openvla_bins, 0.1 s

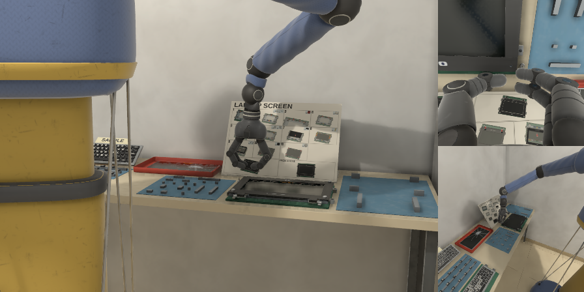R 103 78 1811, -5 97 23, -95 -11 28, 15, tips 0 -20 159, 15 17 160, -15 18 160. Base. Camera 442, 0 -98 -18

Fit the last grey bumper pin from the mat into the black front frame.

128 129 128 126 131 126 25 128 128 128 128 128 128 128 128 128 128 128 128
